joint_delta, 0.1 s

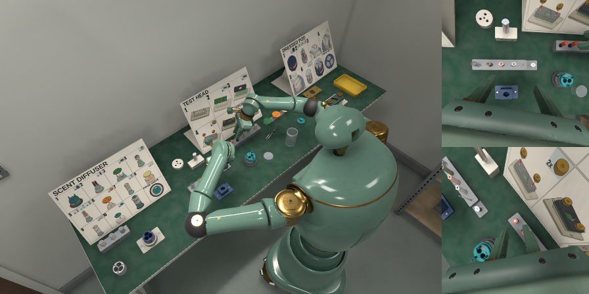R joints 85 7 -68 73 -138 98 -34, 584 53 951, 15 35 -92, 90 -43 -2, 30. L joints 101 66 -82 128 -130 100 19, 465 261 1003, 34 -8 -94, -21 -98 1, 80. Torso joints 275. Base. Camera -147 659 2090, 50 -34 -79, -62 -78 -6

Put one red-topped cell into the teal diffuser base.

R493484497474500480486500 L503501498500496506499500 B500500500
